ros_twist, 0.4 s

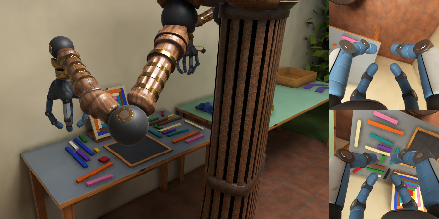R 394 -493 1274, 0 0 -100, 71 70 0, 48, tips 0 -34 179, 34 0 178, 0 34 178, -34 0 178. L 397 494 1272, 1 0 -100, -71 71 0, 47, tips 0 33 179, 34 0 178, 0 -33 178, -33 0 178. Base. Camera -405 1161 1715, 47 -81 -36, -86 -51 1

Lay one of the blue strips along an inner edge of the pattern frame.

right_twist: {linear: {x: 0.011, y: 0.001, z: -0.003}, angular: {x: 0.00, y: 0.01, z: 0.00}}
right_gripper: {position: 0.048}
right_thumb: {thumb_x: 0.000, thumb_y: 0.000, thumb_z: 0.000}
right_index: {index_x: 0.000, index_y: 0.000, index_z: 0.000}
right_middle: {middle_x: 0.000, middle_y: 0.000, middle_z: 0.000}
right_ring: {ring_x: 0.000, ring_y: 0.000, ring_z: 0.000}
left_twist: {linear: {x: 0.011, y: 0.002, z: -0.004}, angular: {x: 0.00, y: 0.02, z: 0.00}}
left_gripper: {position: 0.047}
left_thumb: {thumb_x: 0.000, thumb_y: 0.000, thumb_z: 0.000}
left_index: {index_x: 0.000, index_y: 0.000, index_z: 0.000}
left_middle: {middle_x: 0.000, middle_y: 0.000, middle_z: 0.000}
left_ring: {ring_x: 0.000, ring_y: 0.000, ring_z: 0.000}
cmd_vel: {linear: {x: 0.215, y: -0.014}, angular: {z: -0.413}}
